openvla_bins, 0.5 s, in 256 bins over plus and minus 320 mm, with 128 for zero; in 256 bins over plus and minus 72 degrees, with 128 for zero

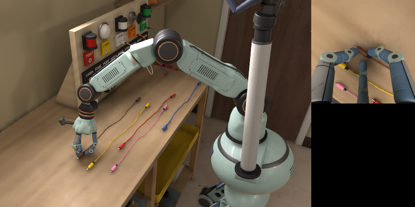R -299 193 1221, -19 94 28, 42 -18 89, 23, tips 0 -19 146, 17 10 146, -17 10 146. Base. Camera 877, 4 -83 -56

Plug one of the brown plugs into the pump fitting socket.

127 131 129 128 128 128 48 128 128 128 128 128 128 128 128 128 128 128 128
